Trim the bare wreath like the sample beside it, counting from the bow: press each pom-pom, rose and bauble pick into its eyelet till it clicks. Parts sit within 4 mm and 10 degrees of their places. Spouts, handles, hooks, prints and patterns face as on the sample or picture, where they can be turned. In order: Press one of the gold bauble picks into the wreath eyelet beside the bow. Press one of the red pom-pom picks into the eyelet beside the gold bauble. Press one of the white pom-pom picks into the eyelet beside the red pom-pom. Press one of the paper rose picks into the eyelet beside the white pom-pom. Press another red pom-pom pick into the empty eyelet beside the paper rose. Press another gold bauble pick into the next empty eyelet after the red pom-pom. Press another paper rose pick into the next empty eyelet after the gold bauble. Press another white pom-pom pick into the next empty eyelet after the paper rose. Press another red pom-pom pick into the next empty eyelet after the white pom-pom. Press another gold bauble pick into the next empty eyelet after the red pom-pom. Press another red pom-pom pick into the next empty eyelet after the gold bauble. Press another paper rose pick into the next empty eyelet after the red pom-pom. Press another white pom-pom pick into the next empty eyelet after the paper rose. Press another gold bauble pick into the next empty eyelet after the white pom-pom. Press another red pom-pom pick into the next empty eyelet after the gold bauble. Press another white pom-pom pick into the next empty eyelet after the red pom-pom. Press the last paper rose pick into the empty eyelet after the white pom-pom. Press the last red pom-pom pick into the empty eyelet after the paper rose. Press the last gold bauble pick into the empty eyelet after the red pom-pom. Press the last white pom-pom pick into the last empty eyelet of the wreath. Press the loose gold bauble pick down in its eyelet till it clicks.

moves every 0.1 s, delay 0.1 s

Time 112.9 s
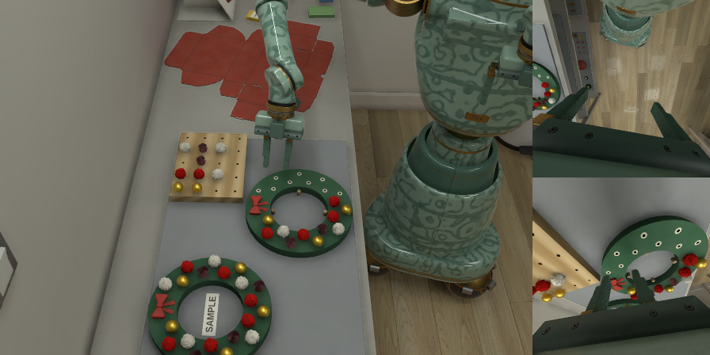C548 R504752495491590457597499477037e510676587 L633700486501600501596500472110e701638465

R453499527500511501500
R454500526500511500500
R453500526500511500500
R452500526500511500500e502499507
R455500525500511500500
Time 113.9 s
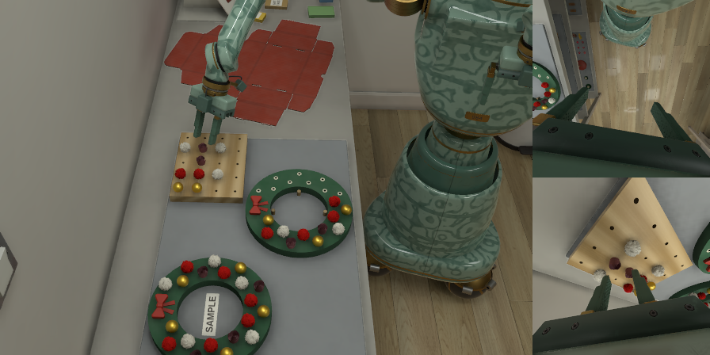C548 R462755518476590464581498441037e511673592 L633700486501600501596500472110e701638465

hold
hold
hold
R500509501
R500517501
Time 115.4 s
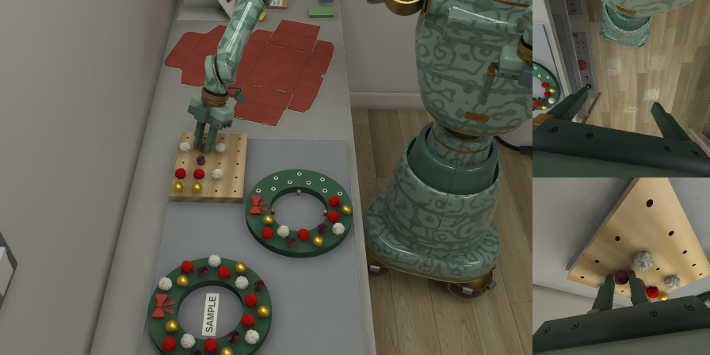C548 R461763519474590465579499439025e510676589 L633700486501600500596500472110e701638465

hold
R500500500500500500494
hold
R501499500500500500494
R501493500
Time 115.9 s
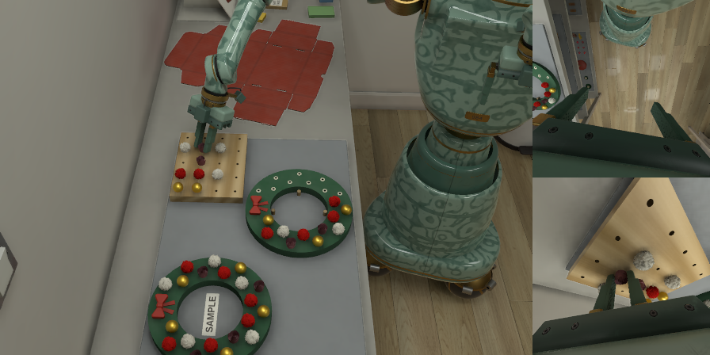C548 R461763519474590465579499439021e510676589 L633700486501600501596500472110e701638465

R500486500
R502476499500499500500
R506470497500497500500
R520472492500497500500
R535479486500497499500
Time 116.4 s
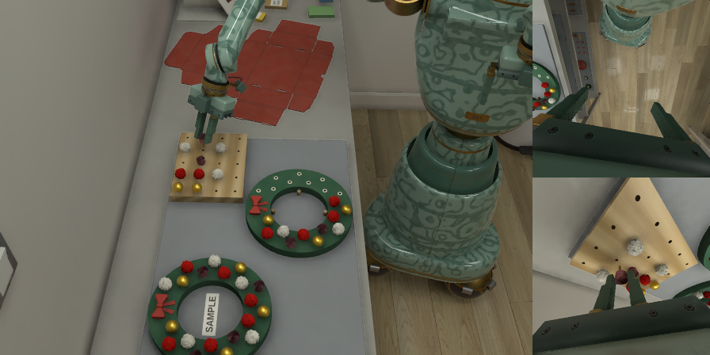C548 R465751517475590464581499442021e512672593 L633700486501600500596499472110e701638465

R543488482500497499500
R546495480500497500500
R548499480500497500500e499505498
R548501480500497499500
R548500480500496499500
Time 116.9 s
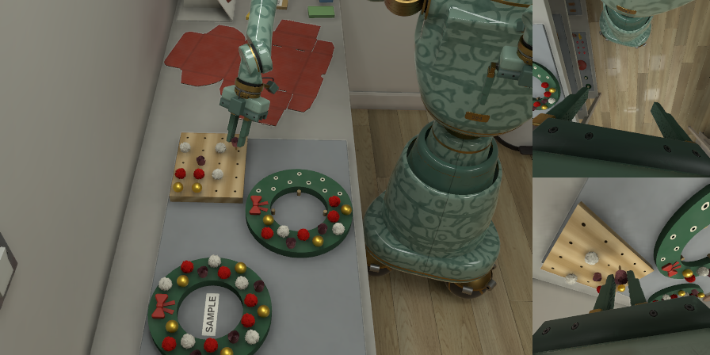C548 R488748507477590463584499446021e512672593 L633700486501600501596499472110e701638465

R548500480500496500500
R548499480499497500500
R547500480500497500500
R547500480500497500500
R548500480500497499500
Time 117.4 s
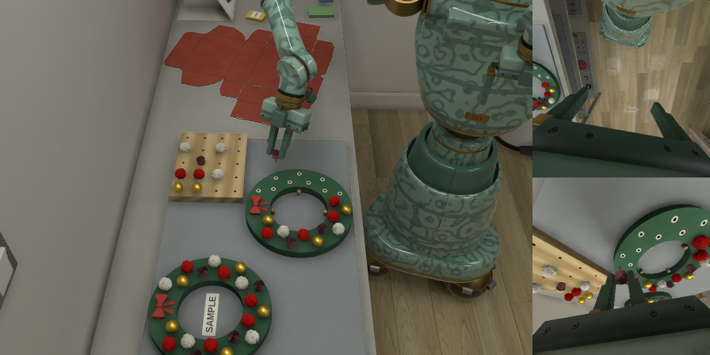C548 R514748496479590462587499451021e509678585 L633700486501600500596499472110e701638465

R547499481500497499500
R547499481500497500500
R547501481500497500500
R546502480500497500500e501521460
R540507483500497500500
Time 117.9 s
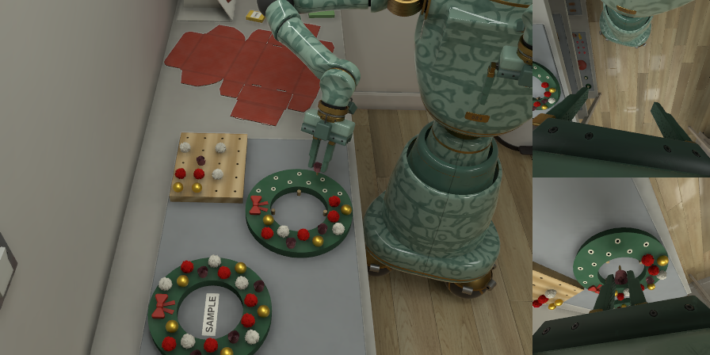C548 R538749486482590461590499456021e508689567 L633700486501600500596499472110e701638465

R531513487500497500500
R519516493500497499500
R509514497500498500500
R503508500
hold
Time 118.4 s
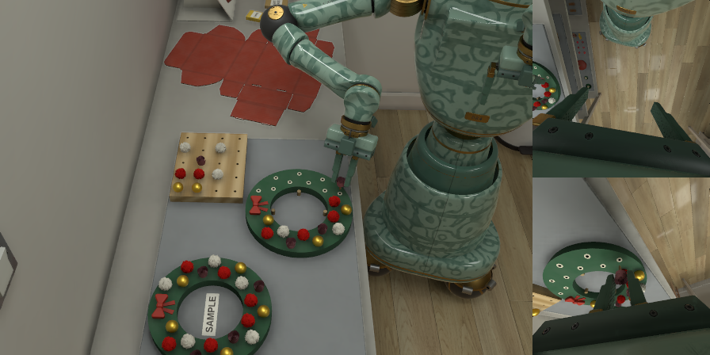C548 R547755482483590460591499459021e510695558 L633700486501600500596500472110e701638465

hold
hold
R500503500
R500506500
R501508500
R501509501
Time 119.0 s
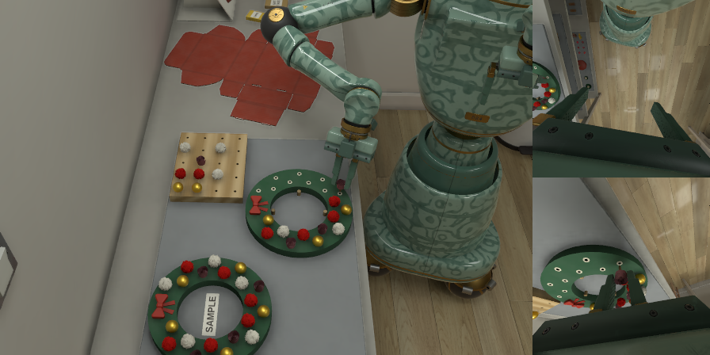C548 R548758482483590460591499459022e510696558 L633700486501600501596500472110e701638465

R500512501
R500514501
R500515500
R500514500
R500514501
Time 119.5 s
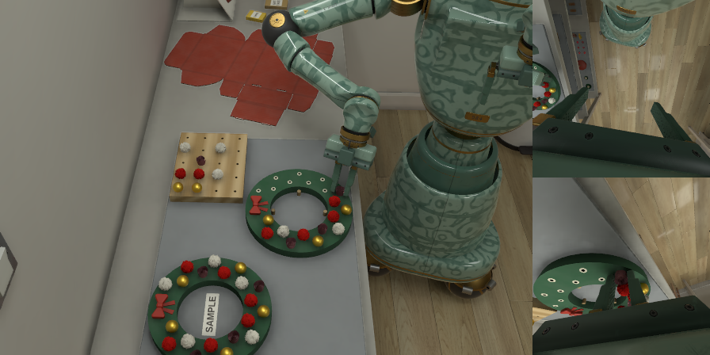C548 R548763482483590460591499459022e511699558 L633699487500600500596500472110e701638465

R500515501
R500506501
R500496501
R500493501
hold
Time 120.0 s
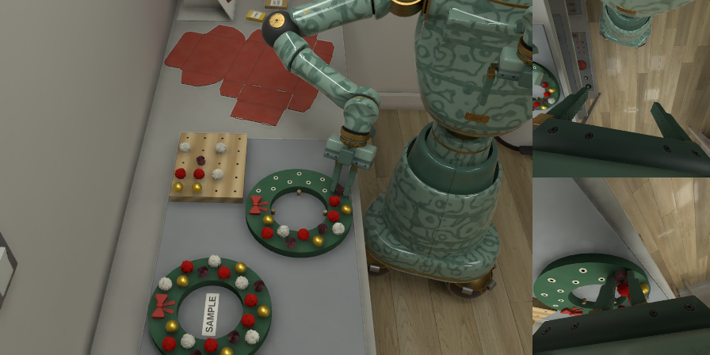C548 R548762482484590461591499459022e511698558 L633700486501600501596499472110e701638465

hold
hold
R500501500
R500503500499500501510
R500503501499499500507
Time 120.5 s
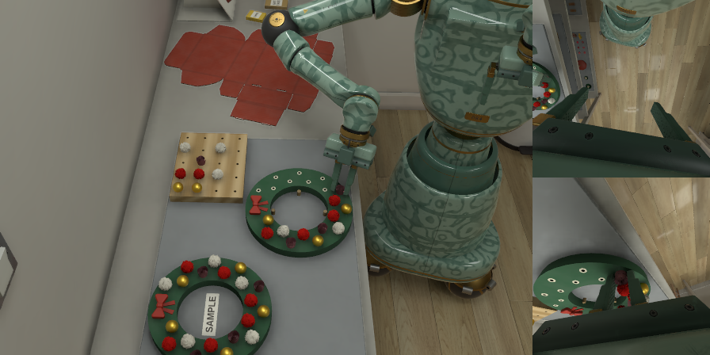C548 R547763482483590460591499459027e511699558 L633699486501600500596500472110e701638465

hold
R500500501500500500500
R501498500
R501491500
R499483501500501500508
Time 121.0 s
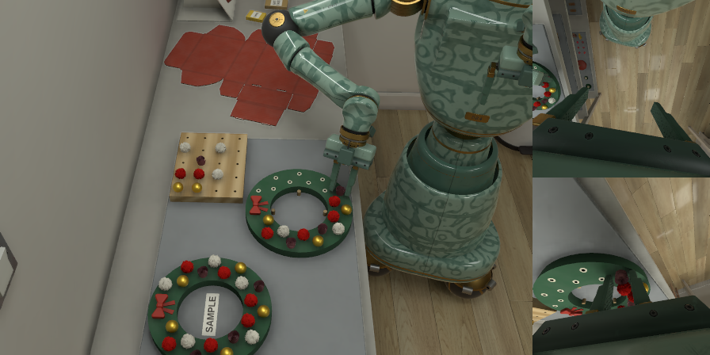C548 R548762482484590460591498459029e511698559 L633700486501600501596500472110e701638465

R491476504500504500500
R482474509500508500500
R468482515500510500500
R457492521500510500500
R451498525500511500500
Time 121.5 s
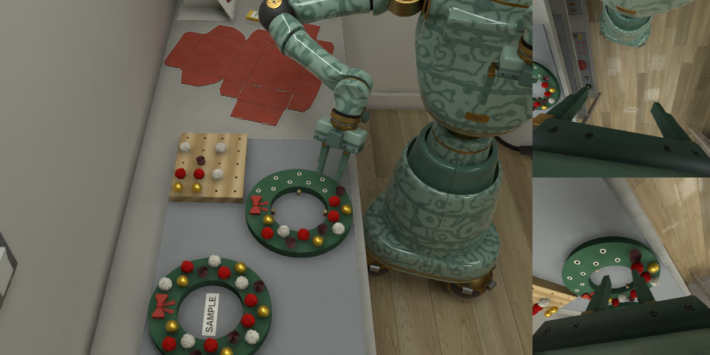C548 R535752488479590462585498448037e508689569 L633700486501600501596500472110e701638465

R451499525500511500500
R450499524500510500500
R450499524501510500500
R451500524501510500500
R451500525500510500500
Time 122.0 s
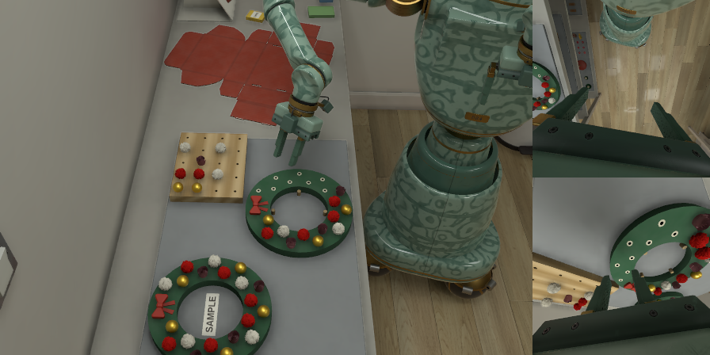C548 R509752500472590468574498433037e509678585 L633700486501600501596500472110e701638465

R451500525500510501500
R452499524500511501500
R452499524500511500500e504493512
R453500524500510500500e504495512
R459502521500510500500
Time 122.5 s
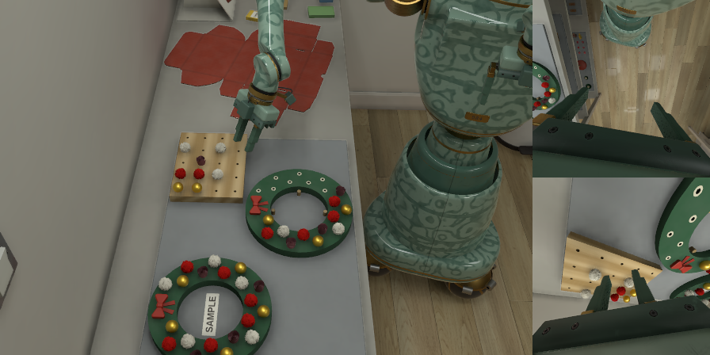C548 R483752513467590473560498420037e512672593 L633699486501600500596500472110e701638465

R468505517500510500500
R479507511500508501500
R488508506500506501500
R495505503
hold
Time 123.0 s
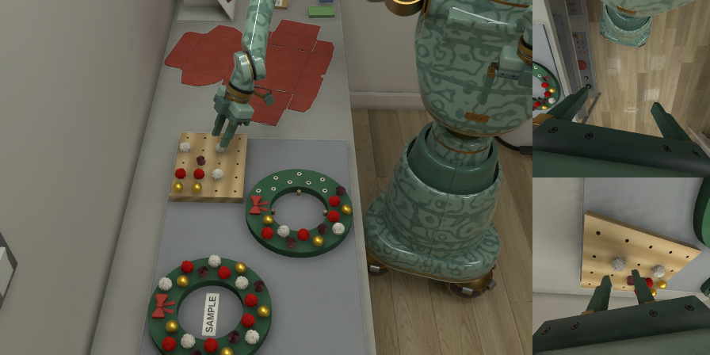C548 R472756518463590477549498413037e512672592 L633700486501600500596500472110e701638465

hold
R501499500500501500500
hold
R500499499500500500500
R500499500
hold
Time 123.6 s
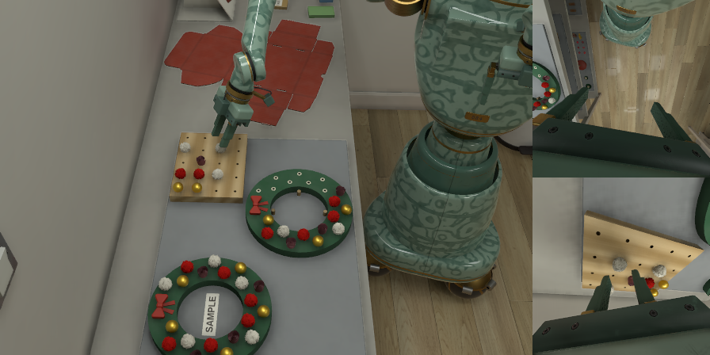C548 R472756518463590478549498413037e511672592 L633700486501600500596500472110e701638465

R501501500
R501510500
R500518500
R500518501
R500513501
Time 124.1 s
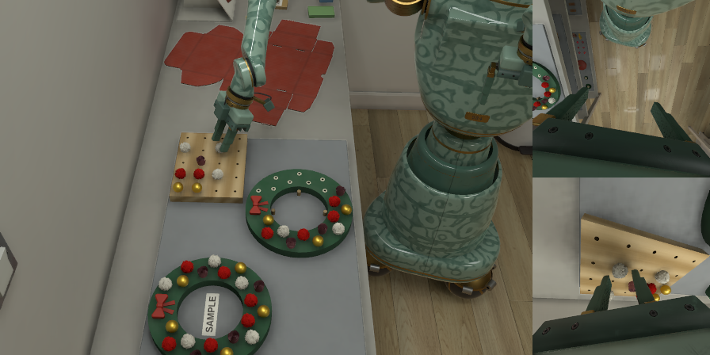C548 R472761518463590478549498413037e511674590 L633700486501600501596500472110e701638465

hold
R501502500
hold
R500500500500500500494
hold
R500499501500500500494
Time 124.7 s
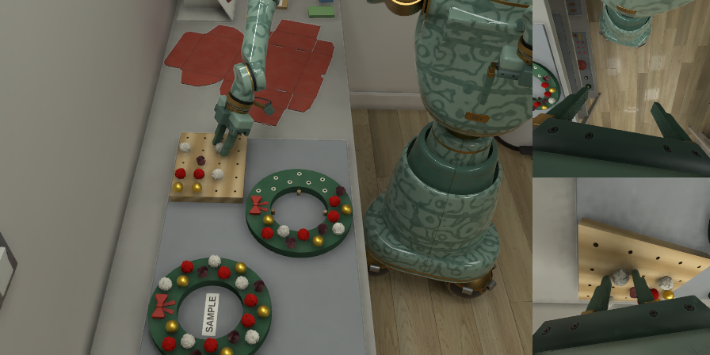C548 R472763518463590478549498413031e510675589 L633700486501600500596500472110e701638465

R501499501
R501499500500500500494
hold
R500500500500500500494
hold
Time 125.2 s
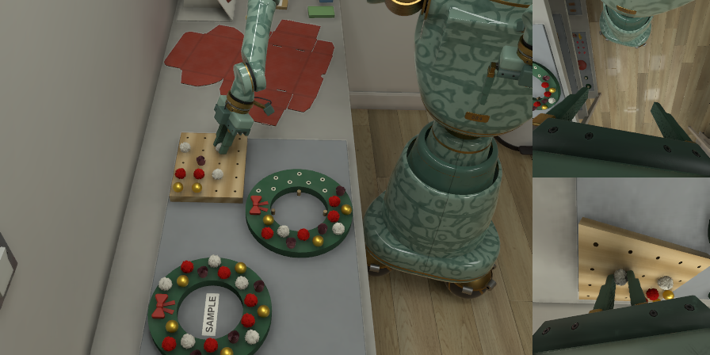C548 R472763518463590478549498413020e510675589 L633700486501600500596500472110e701638465

R500496501500500500494
R500490501
R501481500500500500494
R503472498
R513470493
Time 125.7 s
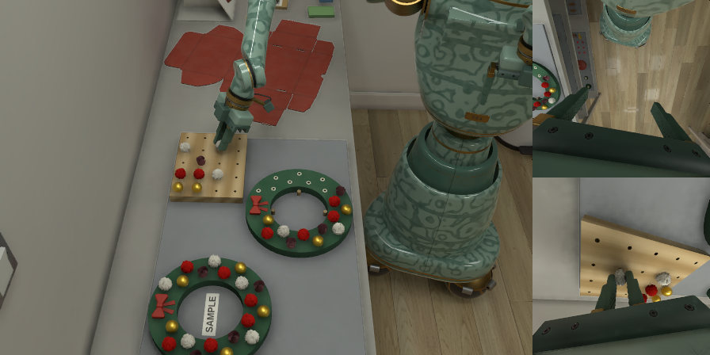C548 R473758518463590478549498413018e511672592 L633700486501600501596499472110e701638465

R528475486500500500504
R539484480
R545492476
R546498476
R546500476
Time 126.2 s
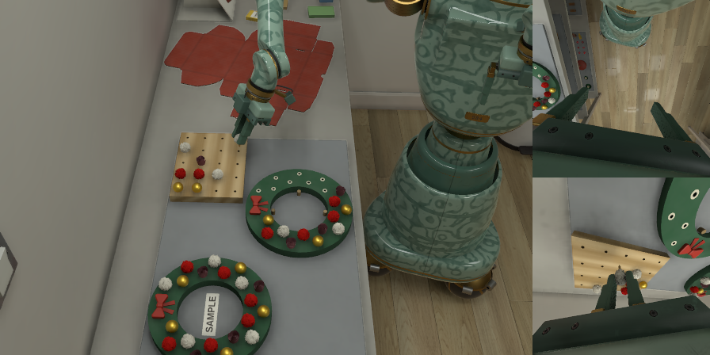C548 R490748509463590478549499413017e510674588 L633700486501600501596499472110e701638465

R547500476
R547500477
R547500476
R547500476e498521462
R547500476e501521458
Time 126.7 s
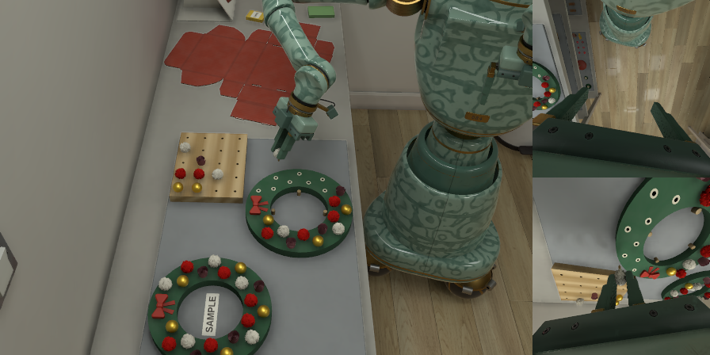C548 R515749497463590478548499413017e508686573 L633700486501600500596499472110e701638465

R547500475e504522455
R543505479
R535511483
R524515488
R513516494
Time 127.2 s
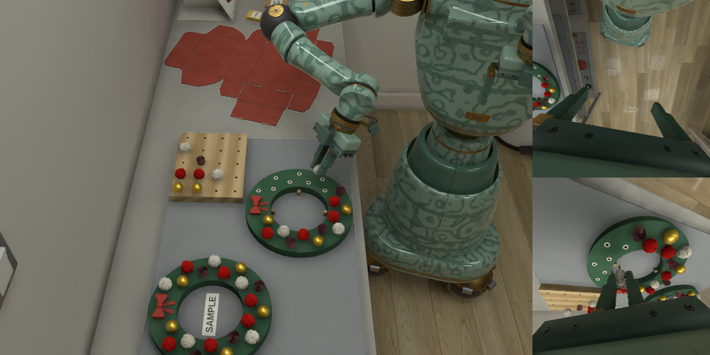C548 R536752486463590478548499413017e511696553 L633700486501600501596499472110e701638465

R506511498
R502505500
hold
hold
hold
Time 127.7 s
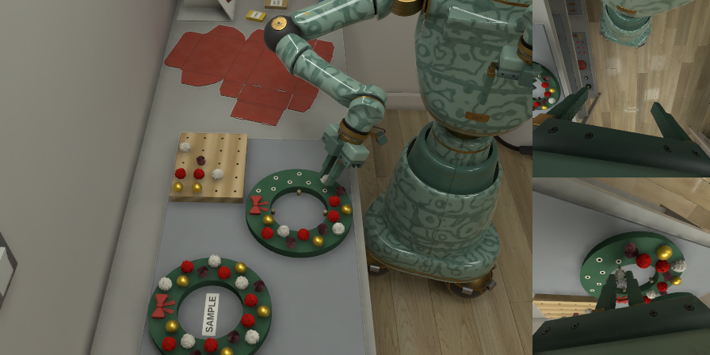C548 R538756485464591478548498413017e512698552 L633700486501600500596500472110e701638465

R500503500
R500506500
R500508500
R500509501
R500511501
R500514500
